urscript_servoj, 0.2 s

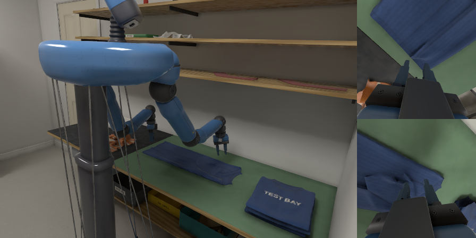R joints 0 33 67 -6 -91 -39, 662 -242 103, 16 -10 -98, 60 -78 17, 39. L joints 9 18 90 4 -106 -60, 540 275 93, 3 -6 -100, -78 -62 2, 38. Torso joints 726. Base. Camera -643 -837 758, 77 57 -30, 60 -80 4
servoj([0.0080, 0.5754, 1.1646, -0.0982, -1.5824, -0.6745]) # right
rq_move(150) # right
servoj([0.1602, 0.3082, 1.5670, 0.0672, -1.8567, -1.0388]) # left
rq_move(152) # left
set_torso([0.726])
set_base([0.000, 0.000, 0.0000])

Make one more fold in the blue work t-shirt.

servoj([0.0089, 0.5653, 1.1846, -0.1060, -1.5977, -0.5537]) # right
servoj([0.1648, 0.2931, 1.5897, 0.0753, -1.8626, -0.9487]) # left
